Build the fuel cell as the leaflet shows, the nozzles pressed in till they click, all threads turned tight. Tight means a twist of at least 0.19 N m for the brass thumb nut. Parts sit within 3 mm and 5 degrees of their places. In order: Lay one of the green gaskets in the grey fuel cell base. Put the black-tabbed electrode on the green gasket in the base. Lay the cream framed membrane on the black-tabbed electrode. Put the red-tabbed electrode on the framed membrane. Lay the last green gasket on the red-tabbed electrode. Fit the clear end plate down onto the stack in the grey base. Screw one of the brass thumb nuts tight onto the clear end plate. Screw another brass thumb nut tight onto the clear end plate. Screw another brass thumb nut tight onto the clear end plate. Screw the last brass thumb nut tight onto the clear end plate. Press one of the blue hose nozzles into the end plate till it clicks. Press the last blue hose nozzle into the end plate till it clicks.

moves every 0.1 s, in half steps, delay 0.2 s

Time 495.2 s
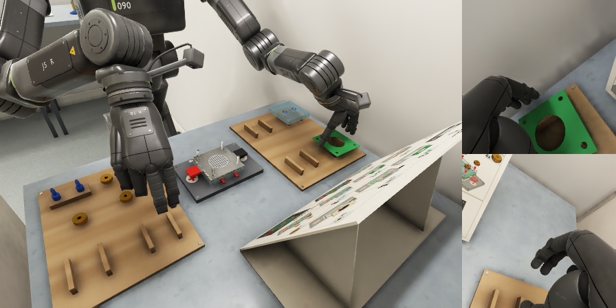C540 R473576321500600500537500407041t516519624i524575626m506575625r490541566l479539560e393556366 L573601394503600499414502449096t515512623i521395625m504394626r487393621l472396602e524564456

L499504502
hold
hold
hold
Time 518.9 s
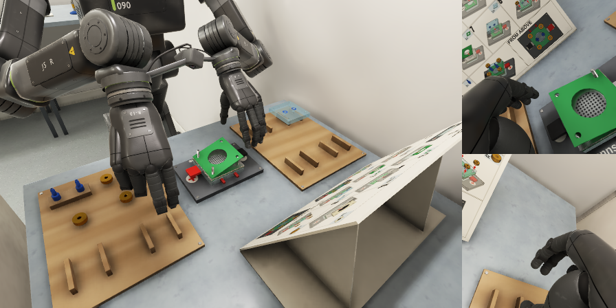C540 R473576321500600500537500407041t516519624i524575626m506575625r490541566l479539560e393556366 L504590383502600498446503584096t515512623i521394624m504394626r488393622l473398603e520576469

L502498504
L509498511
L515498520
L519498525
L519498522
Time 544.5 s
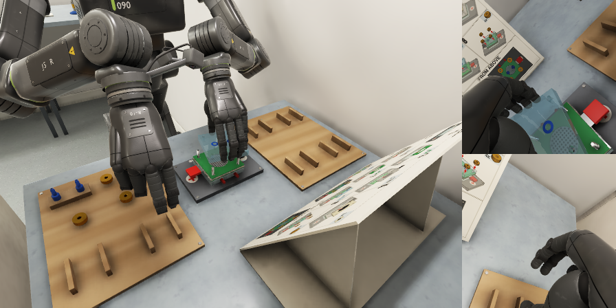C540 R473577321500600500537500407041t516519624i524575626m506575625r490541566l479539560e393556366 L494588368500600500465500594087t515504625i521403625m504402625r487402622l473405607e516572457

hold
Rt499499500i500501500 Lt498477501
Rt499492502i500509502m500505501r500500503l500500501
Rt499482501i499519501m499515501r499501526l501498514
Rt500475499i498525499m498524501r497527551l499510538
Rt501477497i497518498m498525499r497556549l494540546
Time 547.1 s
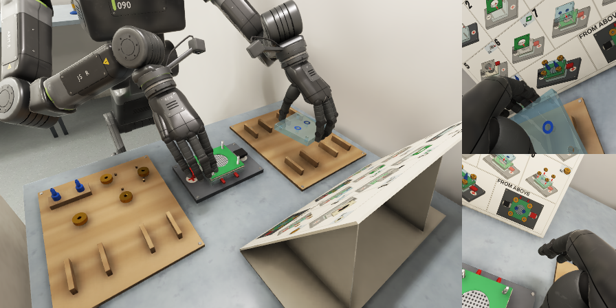C540 R485585357523597510550497413096t515487623i521602626m504606626r487607622l472605602e390572378 L542581376499600500429500570087t515504625i521403625m504402626r487402622l473405607e531564466

R518516538504494491500
hold
R499500504
hold
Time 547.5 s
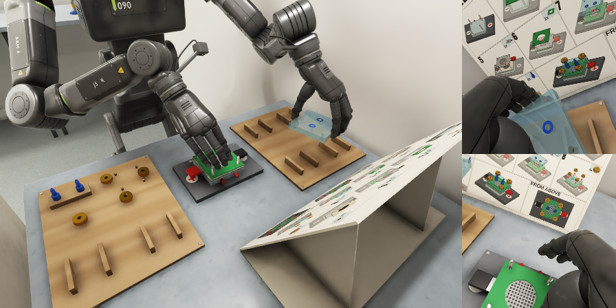C540 R491591369531594515554496416096t515487623i521602626m504606626r487607622l472605602e390578383 L549580377500600500425500566087t515504625i521403625m504402626r487402622l473405607e532563466

hold
hold
L496496502
R496498499 L494496501
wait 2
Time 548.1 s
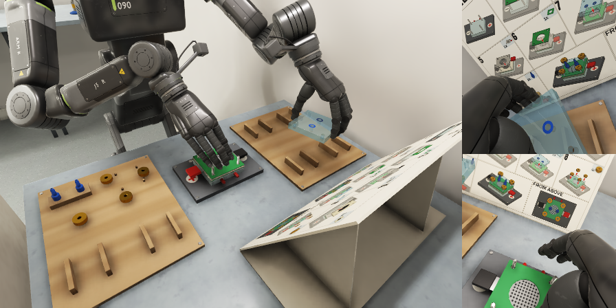C540 R491591370531594515554496416096t515487623i521602626m504606626r487607622l472605602e389578384 L549580377501600500425500566087t515504625i521403625m504402626r487402622l473405607e532563466

hold
R482480490498504506500 L497496501
R467466480496506509500
R461460476495508511500
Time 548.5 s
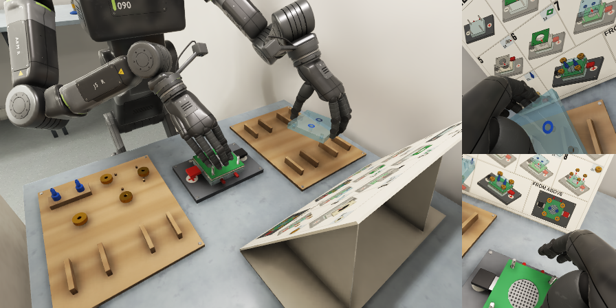C540 R491591369531594515554496416096t515487623i521602626m504606626r487607622l472605602e389578384 L548580377501600500425500566087t515504625i521403625m504402626r487402622l473405607e532563466

R462470477496506509500
R456474473498506511500
R445478468497506512500
R426484455493508514500
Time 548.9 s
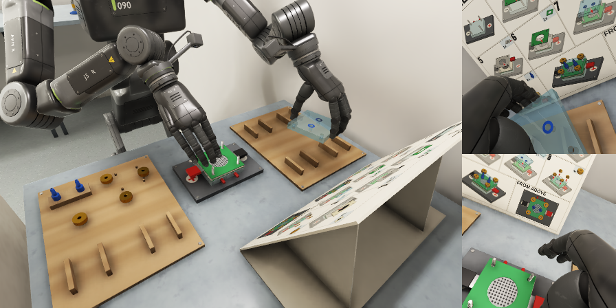C540 R484585365525596512551497414096t515487623i521602626m504606626r487607622l472605602e388575380 L548580377501600500425500566087t515504625i521403625m504402626r487402622l473405607e532563466

R416494449494508516500
R423498453495508514500
R440498464496506509500e456482487
R467496480497504505500
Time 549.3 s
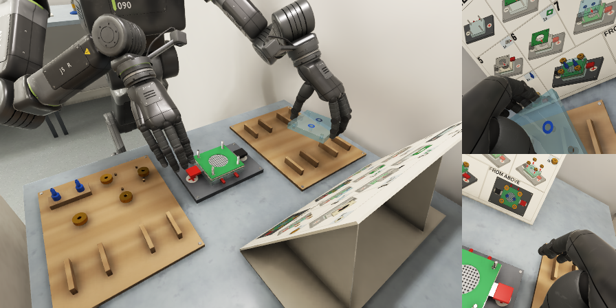C540 R471582356517598507546499411096t515487623i521602626m504606626r487607622l472605602e380571376 L548580377501600500425500566087t515504625i521403625m504402626r487402622l473405607e532563466

hold
R499498502
hold
hold
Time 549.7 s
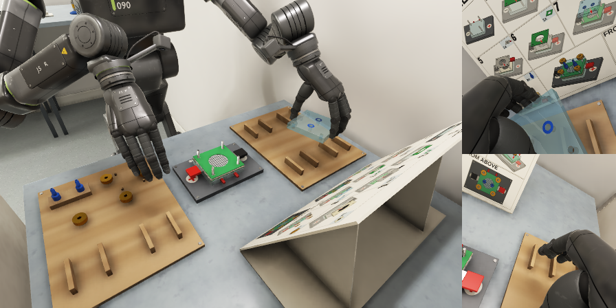C540 R463582351513599505544499410096t515487623i521602626m504606626r487607622l472605602e374569375 L548580377501600500425500566087t515504625i521403625m504402626r487402622l473405607e532563466

Lt501477502i500513502r501503500
hold
Re517524521
Re534548542
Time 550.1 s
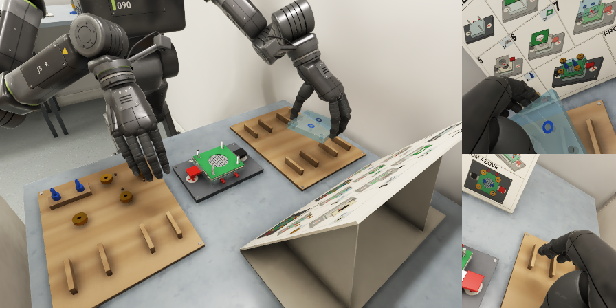C540 R463582351513599505544499410096t515487623i521602626m504606626r487607622l472605602e374569375 L548580377501600500425500566087t515504625i521402625m504402626r487401621l473405607e532563466

Re547558558
Re551554563
Re557550565
R497500501e559542566
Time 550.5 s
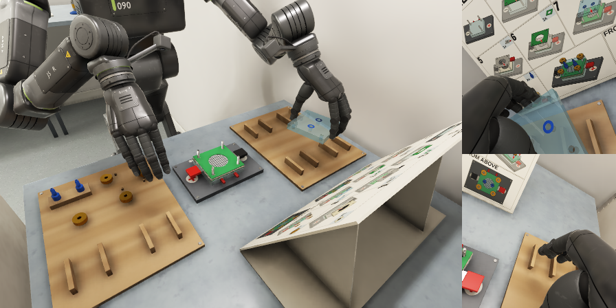C540 R463582351513599505544499410096t515487623i521602626m504606626r487607622l472605602e380577382 L548580377501600500425500566087t515504625i521402625m504402626r488401621l473405607e532563466

Re563536567
Re565528568
Re566522566
Re548512547
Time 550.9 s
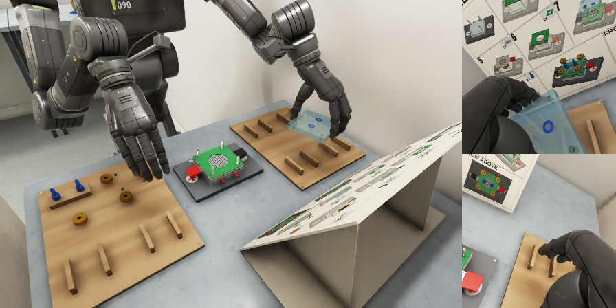C540 R463582351513599505544499410096t515487623i521602626m504606626r487607622l472605602e391585395 L548580377501600500425500566087t515504625i521402625m504402626r488401621l473405607e532563466

Lt500478501r500504501
R497498501
hold
hold
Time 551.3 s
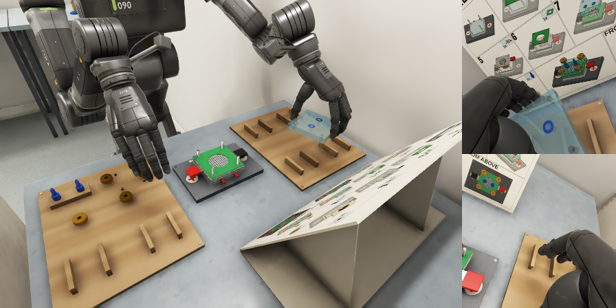C540 R463582351512599505544499410096t515487623i521602626m504606626r487607622l472605602e400589405 L548580377501600500425500566087t515504625i521402625m504402626r488401622l473405607e532563466

R496498499
R484498492501502503500e481496482
R467498480498504506500e461492464
R447498467496504509500e438486449
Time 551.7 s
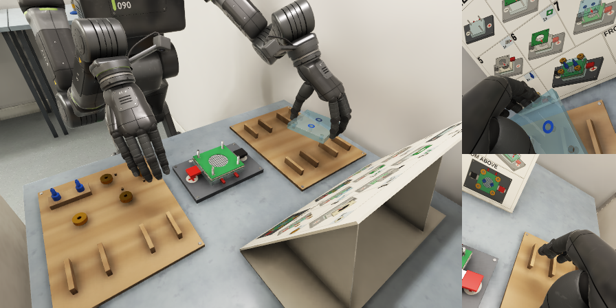C540 R462582351512599505544499410096t515487623i521602626m504606626r487607622l472605602e400589404 L548580377501600500425500566087t515504625i521402625m504402626r487402622l473405607e532563466

R435498461496506509500e435486454
R428498456495506511500
R431498459495506511500
R445498468496506509500
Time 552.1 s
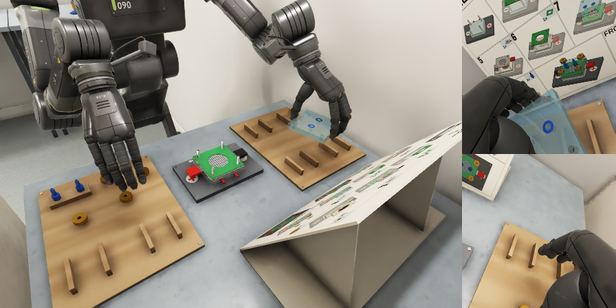C540 R452582344506600502540500408096t515487623i521602626m504606626r487607622l472605602e390586396 L548580377501600500425500566087t515504625i521402625m504402626r487402622l473405607e532563466

R458498476498506506500
R477498487499502504500
hold
hold
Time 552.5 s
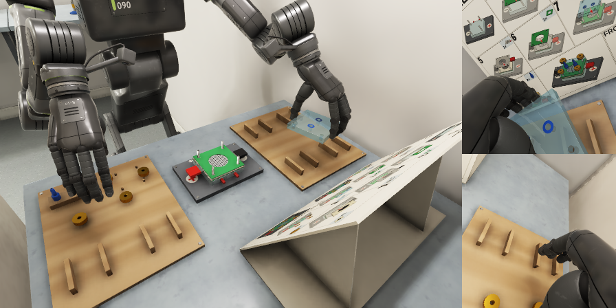C540 R441583337500600500537500407096t515487623i521602626m504606626r487607622l472605602e382585393 L548580377501600500425500566087t515504625i521402625m504402626r487402622l473405607e532563466

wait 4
R499498504
hold
hold
hold
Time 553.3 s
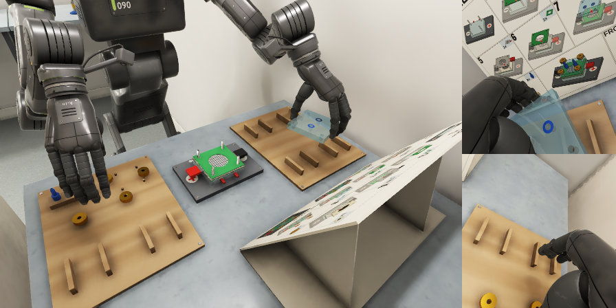C540 R441582337500600500537500407096t515487623i521602626m504606626r487607622l472605602e382585393 L548580377501600500425500566087t515504625i521402625m504402626r487402622l473405607e532563466

L472500498500502500500
L442504493502506501500
L417508487502510501500
L410508487500512500500t499478502r500503500
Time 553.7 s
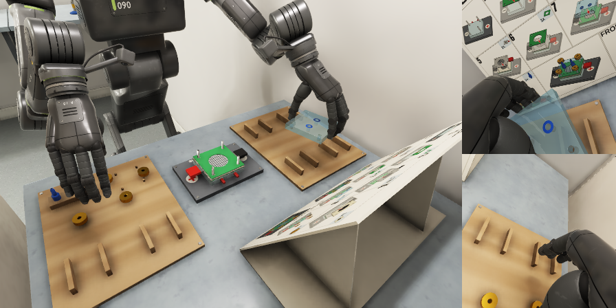C540 R441582337500600500537500407096t515487623i521602626m504606626r487607622l472605602e382585393 L545580377500600500426500567087t515504625i521402625m504402626r487402622l473405607e532563466

L402510487500512500500e475514480
L405510487502512501500
L405510487502512501500
L405508487502512501500
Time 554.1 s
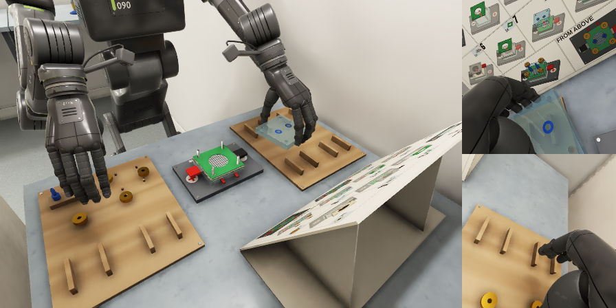C540 R441583337500600500537500407096t515487623i521602626m504606626r487607622l472605602e382585393 L527583374500600501431500573087t515504625i521403625m504402626r487402621l473405607e526567463

L405508487502512501500e466508472
L404508486502512501500e484490470
L405508487502512501500e498476470
L410512487502512501500e491482470
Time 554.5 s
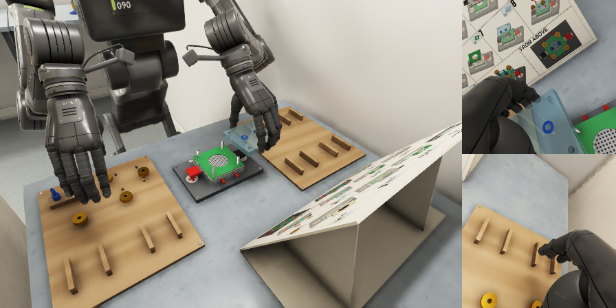C540 R441582337500600500537500407096t515487623i521602626m504606626r487607622l472605602e382585393 L505585370500600502438498579087t515504625i521403625m504402626r487401621l473405607e519568456

L433522491500510500500
L459532496
L483524500
hold
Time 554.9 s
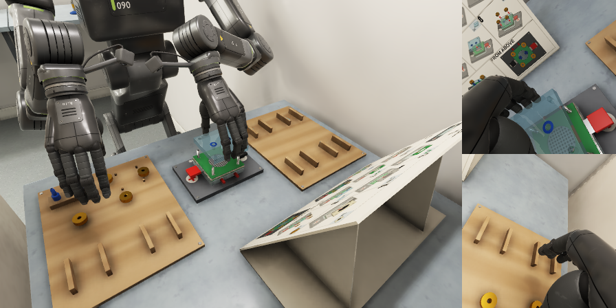C540 R441583337500600500537500407096t515487623i521602626m504606626r487607622l472605602e382585393 L492589368500600503444498583087t515504625i521403625m504402626r487401621l473405607e517566451

L501498503
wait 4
L502496504
hold
hold
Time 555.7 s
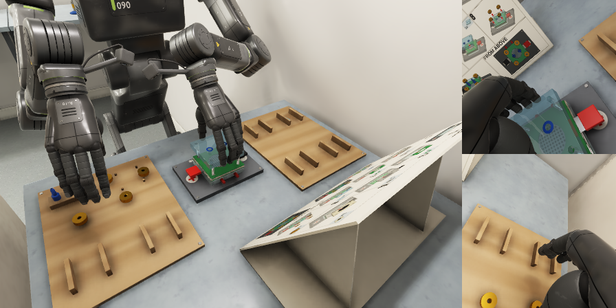C540 R441583337500600500537500407096t515487623i521602626m504606626r487607622l472605602e382585393 L491592368500600503444498583087t515504625i521403625m504402626r487401621l473405607e516568452

hold
L505504503499502502500
L507510504497502501500
hold
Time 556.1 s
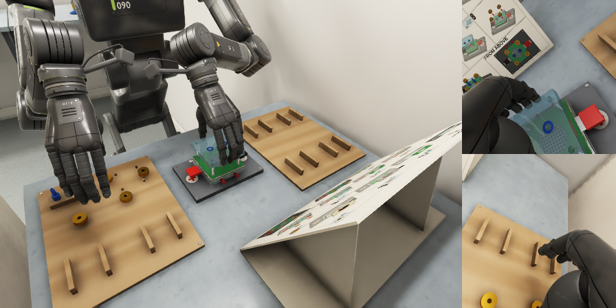C540 R441583337500600500537500407096t515487623i521602626m504606626r487607622l472605602e382585393 L491592368500600503444498583087t515504625i521403625m504402626r487401621l473405607e516568452

hold
L501498503
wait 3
L501502503
L501508503
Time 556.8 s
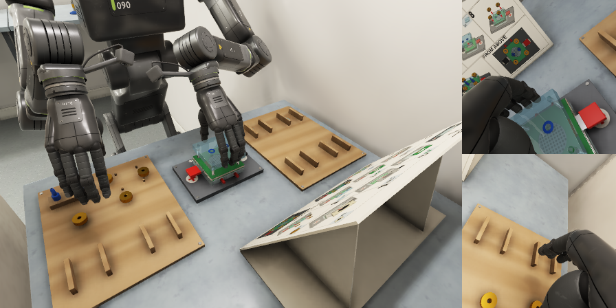C540 R441583337500600500537500407096t515487623i521602626m504606626r487607622l472605602e382585393 L492593368500600501444499583087t515504625i521403625m504402626r487401621l473405607e517569454

L501514503
L501522503
L501532503
L501538503
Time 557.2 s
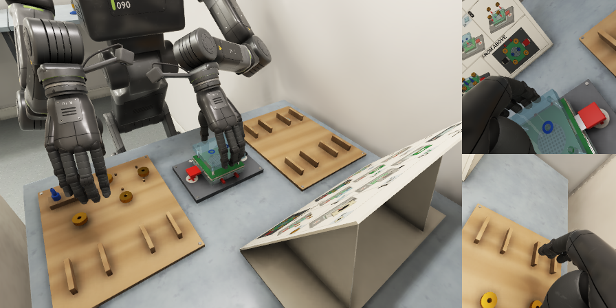C540 R441582337500600500537500407096t515487623i521602626m504606626r487607622l472605602e382585393 L492594368500600501444499583087t515505625i521403625m504402626r487402621l473405607e516569454

L502526501
hold
R501496503
hold
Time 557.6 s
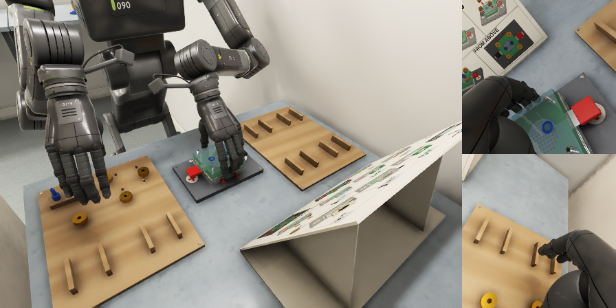C540 R441583337500600500537500407096t515487623i521602626m504606626r487607622l472605602e382585393 L492600368500600502444499583087t515505625i521403626m504402626r487402621l473405607e516571456

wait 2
Ri501504499r500492501l500498501
Ri502504499m501500500r500462496l502480507
Ri503504499m502500500r502438470l506449498
Rr503448450l507439471
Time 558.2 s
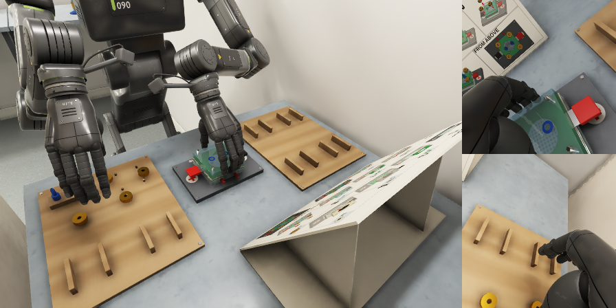C540 R441582337500600500537500407096t515487623i521602625m504606626r487605622l472604603e383585393 L492600368500600501444499583087t515505625i521403625m504402626r487402621l473405607e516571456

Rr502476452l505460453 Lt501478502r500504501
Rl501488463
Rl500500486
Rl501500498
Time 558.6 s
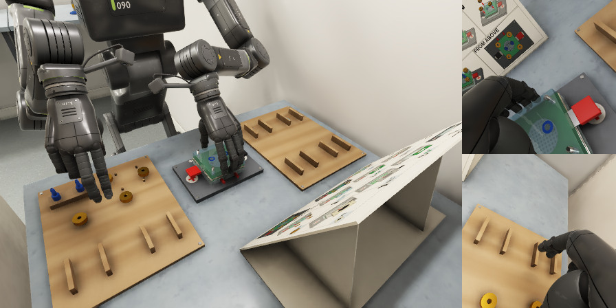C540 R441583337500600500537500407096t515487623i524606624m506606626r490540575l479538577e383585393 L492600368500600501444499583087t515505625i521403625m504402626r487402622l473405607e516571456

Rl501500498
Rl500501497 Le484516506
Rl500501497 Le468528508
hold
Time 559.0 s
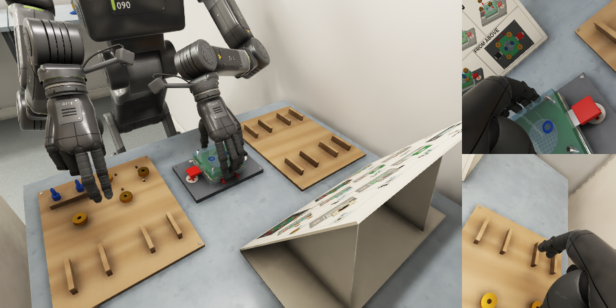C540 R441583337500600500537500407096t515487623i524606624m506606626r490540567l479539562e383585393 L492600368500600501444499583087t515505625i521403626m504402626r487402622l473405607e516571456

Lt499477502r500503500
hold
hold
Lt500488502i500507501m500503500r500502500
Lt500499500i500501500m500501500r500501500
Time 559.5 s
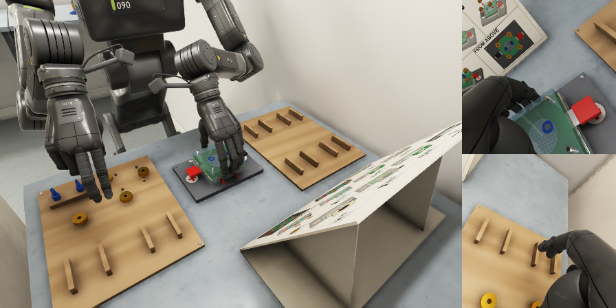C540 R441582337500600500537500407096t515487623i524606624m506606626r490540567l478539560e383585393 L492600368500600501444499583089t515506624i521402625m504402626r487402621l473405607e512575457

Lt500501500i500499500m500499500r500499500l500499500
Lt500501500i500498500m500498500r500498500l500498499
Lt500501500i500498500m500497500r500497500l500497499
Lt500501500i500498500m500497500r500497500l500496498
Lt500504499i500494499m500495500r500494500l499492496
Lt500504499m500495500l499492496
Lr500496500
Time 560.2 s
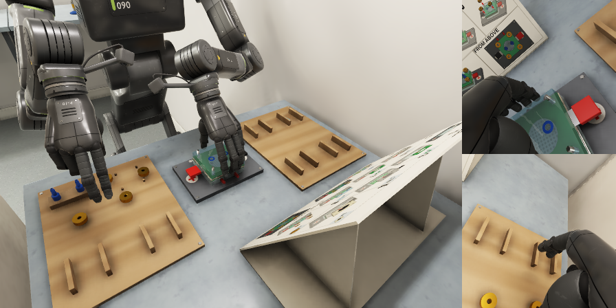C540 R441582337500600500537500407096t515487623i524606624m506606626r490540567l478539560e383585393 L492600368500600501444499583095t515509624i521399625m504398626r487398622l473402606e512575457

Ll500498499
L501498503
hold
L501486503m500500499
L501460503
L515436503499498502500
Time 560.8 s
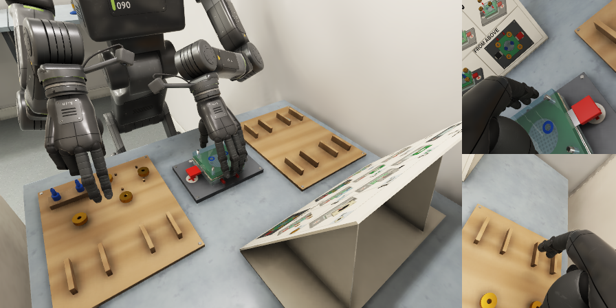C540 R441583337500600500537500407096t515487623i524606624m506606626r490540567l478539560e383585393 L492600369500600502444499583096t515512623i521394624m504394626r487393622l472395602e512575457

L545422504497494501500e533466486
L577424508500490500500e555452494
L597428510500486500500e558450500
L604436510500484500500e550458505
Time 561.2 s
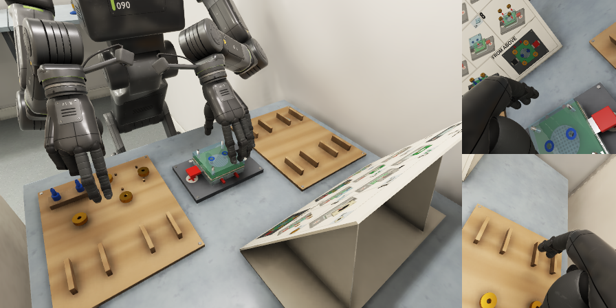C540 R441583337500600500537500407096t515487623i524606624m506606626r490540567l478539560e383585393 L497587369499600501442499582096t515512623i521394624m504394625r487393622l472395602e514571454

L604440510500484500500e543462507
L604438510500484500500
L605436508498484499500
L603438509499484497500
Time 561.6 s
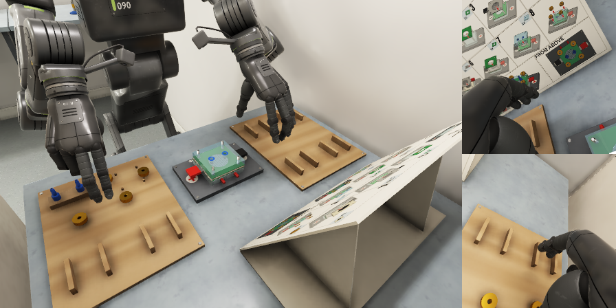C540 R441582337500600500537500407096t515487623i524606624m506606626r490540567l478539560e383585393 L518575370499600501434499575096t515512623i521394624m504394625r487393622l472395602e525562455

L604438510499484497500
L604438510500484500500
L603440509500486500500
L593444509498486499500
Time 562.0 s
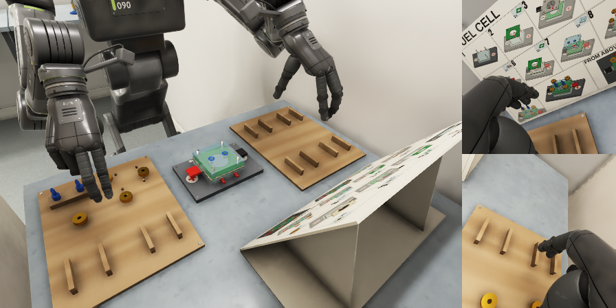C540 R441582337500600500537500407096t515487623i524606624m506606626r490540567l478539560e382585393 L539563372500600501426499567096t515512623i521394624m504394625r487393622l472395602e532554456

L577452508498488499500
L552466506498492499500
L525482502
hold
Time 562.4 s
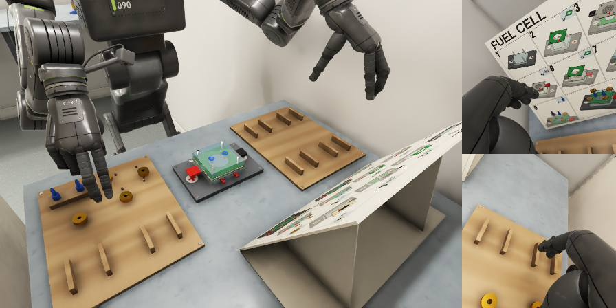C540 R441582337500600500537500407096t515487623i524606624m506606626r490540567l478539560e382585393 L558552373499600500420499560096t515512623i521394624m504394625r487393622l472395602e537544456

hold
hold
hold
hold
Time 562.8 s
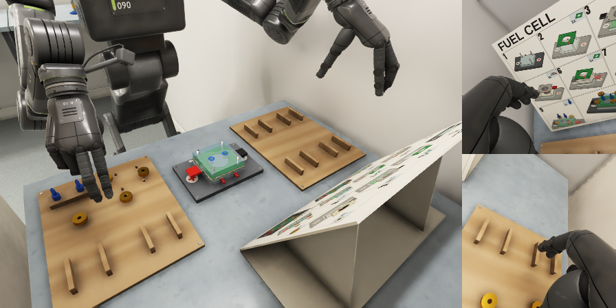C540 R441582337500600500537500407096t515487623i524606624m506606626r490540567l478539560e382585393 L559551373500600500420500560096t515512623i521394624m504394625r487393622l472395602e537544456

hold
L496498502
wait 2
L499498502
hold
R500502507500494500500t500505501i500495501m500495500
R504510522498480499500t500511502i500489501m500490500
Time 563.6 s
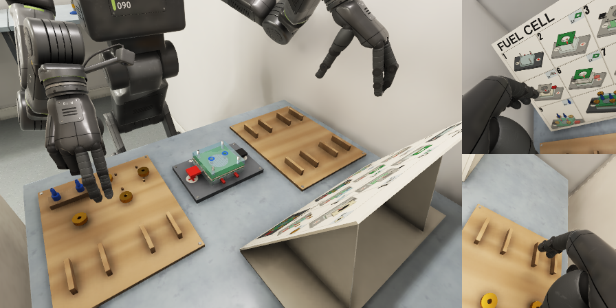C540 R441582337500600500537500407096t515487623i524606624m506606626r490540567l478539560e382585393 L558552373500600500420500560096t515512623i521394624m504394625r487393622l472395602e537544456

R506518533498466499500t500511501i500488500m500489499
R509520540500460500500t500512500i500492499m500489500
R509522540500458500500t500510499i500492499m500488500
R510522538500458500500t500511500i500488500m500488500
